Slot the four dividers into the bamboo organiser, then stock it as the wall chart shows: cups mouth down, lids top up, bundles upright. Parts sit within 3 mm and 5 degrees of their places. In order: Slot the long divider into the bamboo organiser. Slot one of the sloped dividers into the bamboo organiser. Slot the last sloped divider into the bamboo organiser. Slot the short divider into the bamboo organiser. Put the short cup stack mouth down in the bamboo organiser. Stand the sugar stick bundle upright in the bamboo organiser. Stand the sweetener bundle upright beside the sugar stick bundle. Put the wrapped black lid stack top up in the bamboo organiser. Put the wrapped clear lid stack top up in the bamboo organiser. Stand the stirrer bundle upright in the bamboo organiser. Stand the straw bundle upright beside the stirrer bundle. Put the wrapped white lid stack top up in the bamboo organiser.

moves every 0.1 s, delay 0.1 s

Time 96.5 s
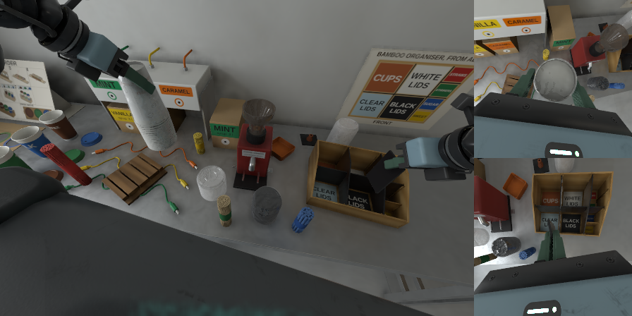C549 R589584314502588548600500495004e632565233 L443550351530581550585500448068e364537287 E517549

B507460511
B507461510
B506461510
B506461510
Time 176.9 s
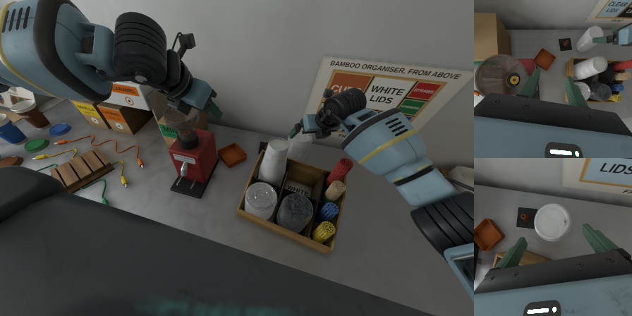C549 R564612373497588548600499509110e593576276 L480568351533580550584500446049e387528308 E517549

L487497503
hold
L500500500
L500499500
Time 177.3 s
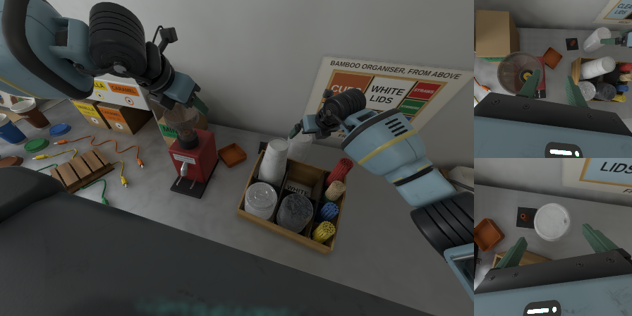C549 R564613373497588548600499509110e593576275 L473566352531581550585500448049e382530304 E517549

hold
L500500500
R500502501500500500497
R500507506
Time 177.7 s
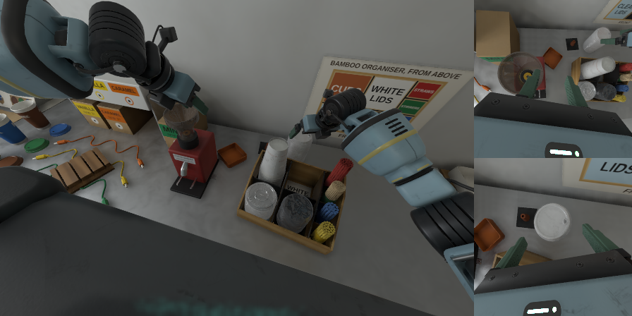C549 R564613373497588548600499509110e593576275 L473566352531581550585500448049e382530304 E517549

R499513512499499500497
R498516515499499500497
R498517515
R498515514501500500497
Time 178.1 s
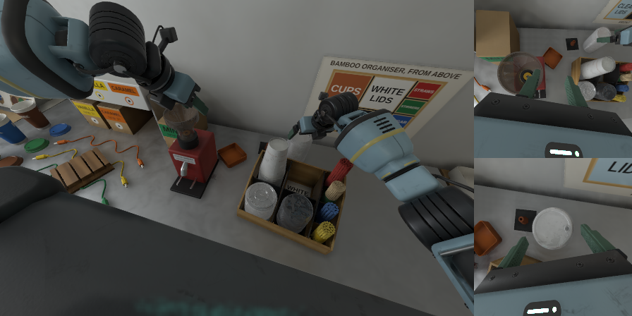C549 R564618378496588547599499510104e589576278 L473566352531581550585500448049e382530304 E517549

R498513512
R499508507500500500497
R500503503
R500500501500500500497
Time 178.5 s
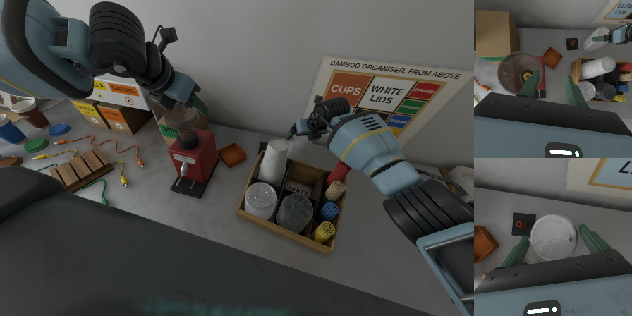C549 R563623382496588547599499510098e582575281 L473566352531581550585500448049e382530304 E517549

hold
R500500500500500500497
hold
R500500500500500500497
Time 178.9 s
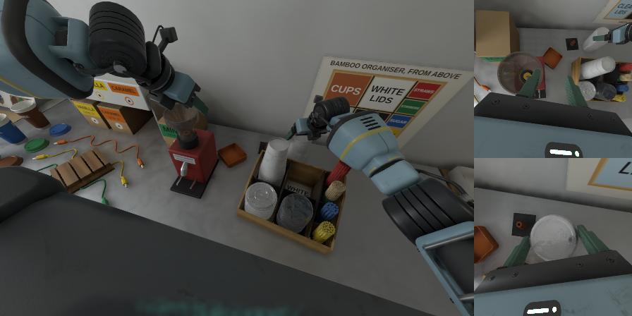C549 R563623382496588547599499510092e582574281 L473566352531581550585500448049e382530304 E517549

hold
R500499500500500500497
R500491499
R500481498
R499470492500501500500
R498463486500503500500
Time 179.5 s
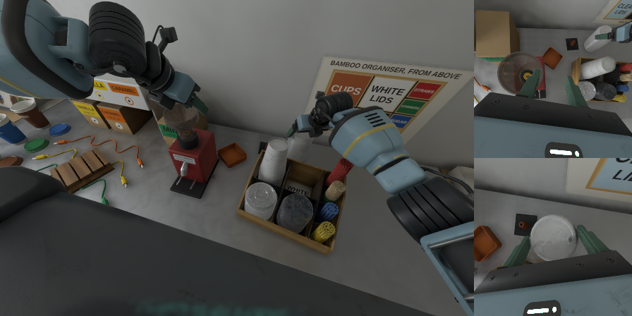C549 R563618382496588547599499510092e583573281 L473566352531581550585500448049e382530304 E517549

R498459481500504500500
R497458477500504500500
R496458474500504500500
R496458472500504500500
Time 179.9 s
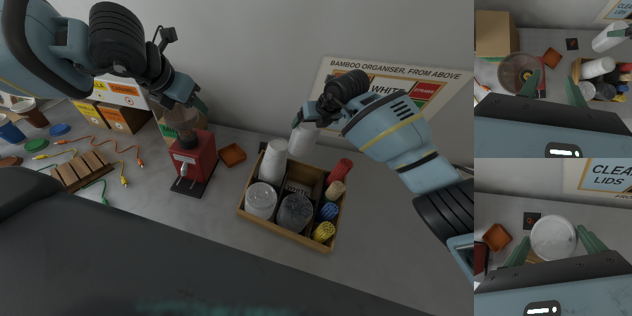C549 R562600373499588548600499504092e592570278 L473566352531581550585500448049e382530304 E517549

R495462468500504501500e515497494
R494469463499505501500
R494482457499507500500
R493492454500508500500
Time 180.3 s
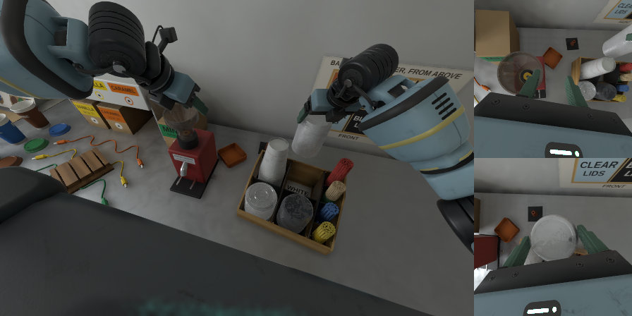C549 R560585358502588548600499497092e599569275 L473566351531581550585500448049e382530304 E517549

R493505455500508500500e518505485
R494511459499507500500e520499486
R495514467499505500500e517497488
R496515477499504500500e511502491
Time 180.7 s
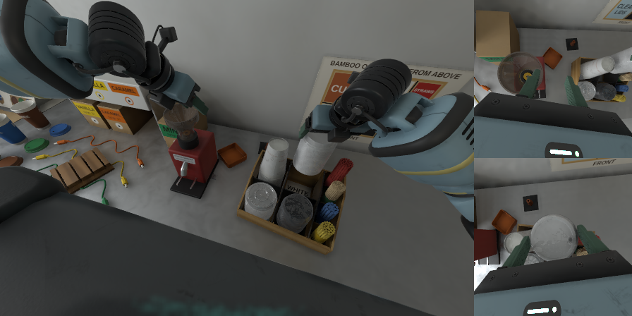C549 R557587340507588548599499486092e606570270 L473566352531581550585500448049e382530304 E517549

R498508487
R499505494
hold
R500501499
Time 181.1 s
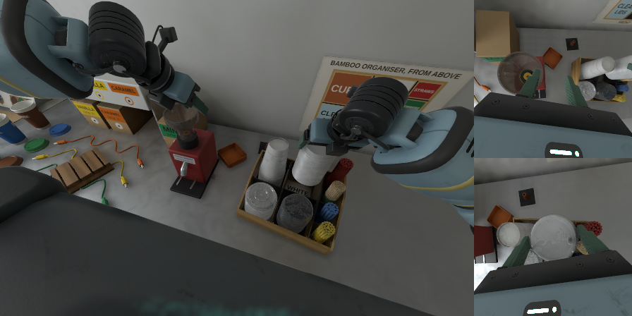C549 R556590335509588547599499484092e609571267 L473566352531581550585500448049e382530304 E517549

hold
R500500500500501500500
R500499500
hold
R500501500
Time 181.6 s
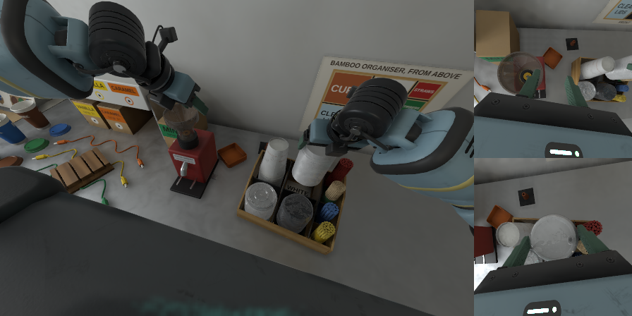C549 R556590335509588547599499483092e609571267 L473566352531581550585500448049e382530304 E517549

R500510500
R500521500500499501500
R500529500
R501533500500500500500
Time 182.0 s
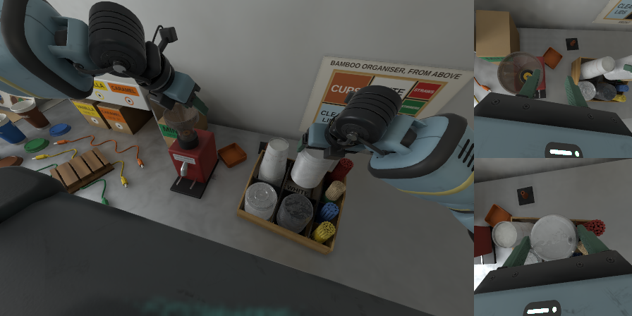C549 R556595335508588547599500483092e610573266 L473566352531581550585500448049e382530304 E517549

R500534500
R500534500
R500532499
R500528499
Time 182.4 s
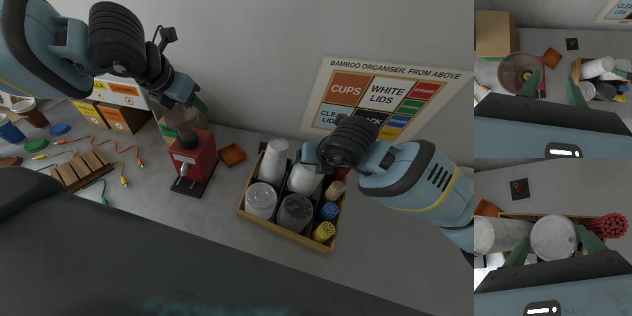C549 R556609335508588547599500483092e610580262 L473566352531581550585500448049e382530304 E517549

R500520500
R500513500
R499509500
R500508500
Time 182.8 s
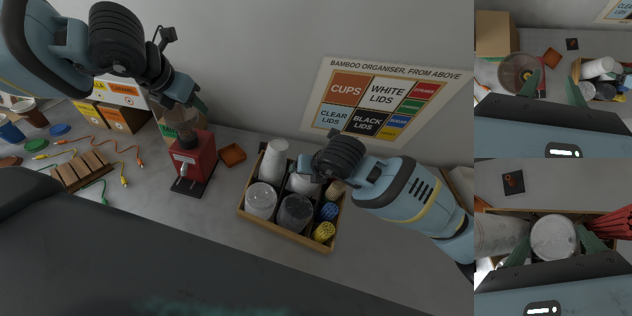C549 R556619335508588547599500484092e609584259 L473566352531581550585500448049e382530304 E517549

R500504500
R500501500
hold
hold
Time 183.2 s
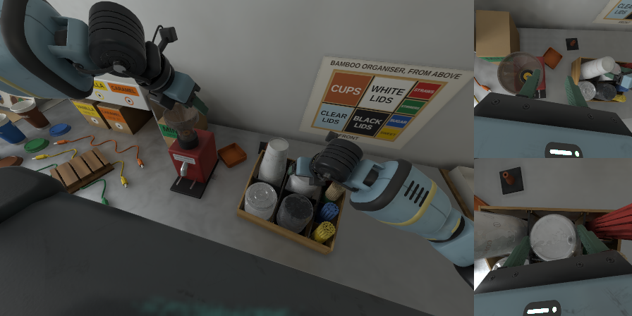C549 R556621335508588547599500484092e609585259 L473566352531581550585500448049e382530304 E517549

R500500500500500500513
hold
hold
hold
hold
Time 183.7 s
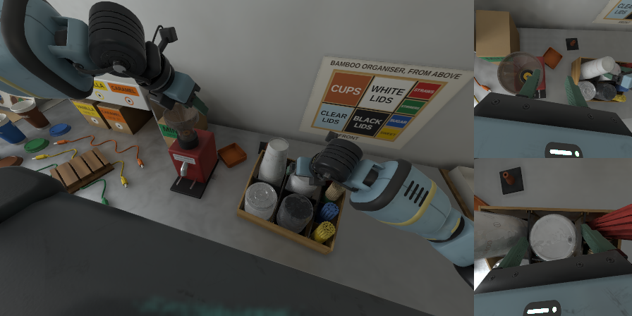C549 R556621335508588547599500484105e609585259 L473566352531581550585500448049e382530304 E517549

hold
R500489500 L492494497500500500511
R500478498500500500506 L483487494
R501467491 L473479490
R502464481 L467476488
R504464469 L465473487
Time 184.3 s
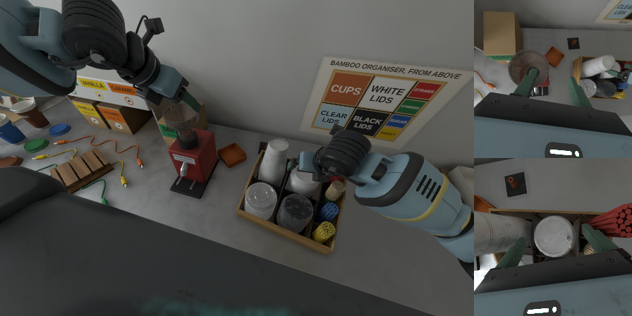C549 R556613333508588547599500484110e610582260 L466561349531581550585500448060e377530299 E517549

R507469460 L467475487
R508471456e522481487 L474481490
R510471456e527466486 L481486494
R516472458e529463480 L490492497
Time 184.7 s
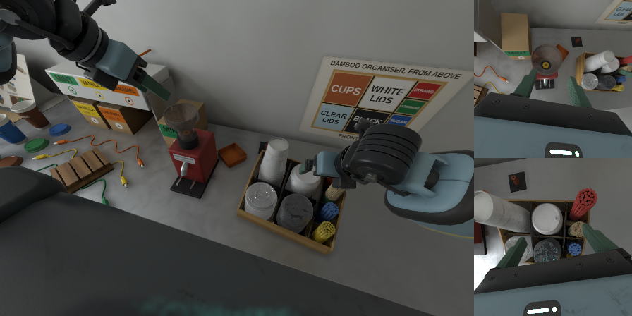C549 R559598317508588548599500484110e618576256 L452551344531581550585499448060e369533289 E517549

R523474461e530465472 L496497499
R531481470e530470463
R536487480e526478457
R532492490
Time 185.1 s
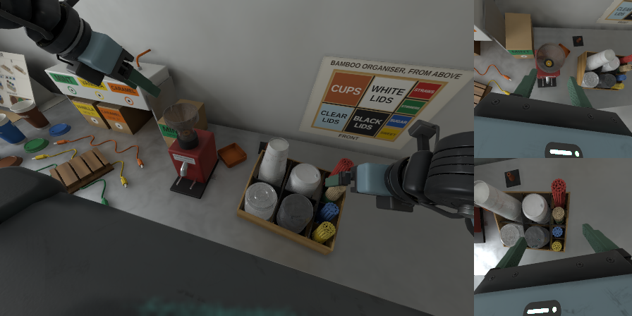C549 R568587301508588547599500483110e631561244 L449549343531581550585499448060e367534287 E517549

R524497497
R513501501
R505500501
hold
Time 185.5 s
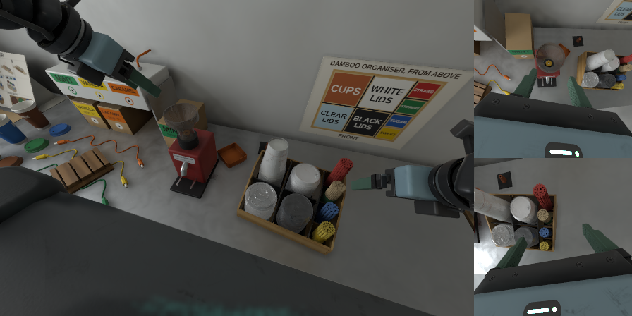C549 R579585299508588547599500484110e636558232 L449549343531581550585499448060e367534288 E517549

hold
hold
hold
hold
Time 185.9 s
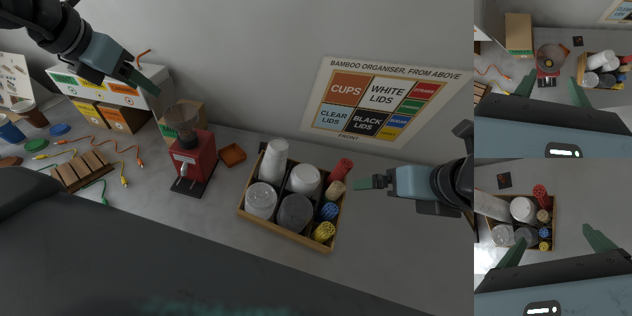C549 R579585299508588547599500483110e636558232 L449549343531581550585499448060e367534288 E517549

hold
hold
hold
hold
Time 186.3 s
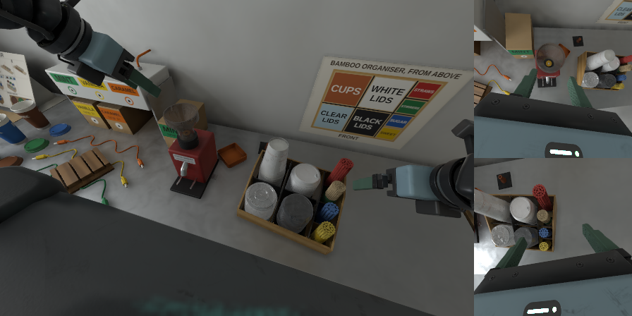C549 R579585299508588547599500483110e636558232 L449549343531581550585499448060e367534288 E517549

done
